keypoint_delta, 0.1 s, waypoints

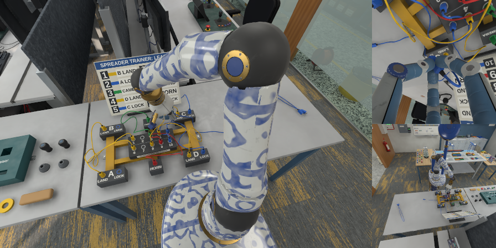R -68 562 443, 21 95 24, -67 -4 74, 5, tips 0 -7 145, 11 4 146, -12 5 146. Base. Camera 1584, 0 81 58, 100 0 0

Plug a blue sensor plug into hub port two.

R455502486477501518487496512t500501499i480497489m520496489 B500500500
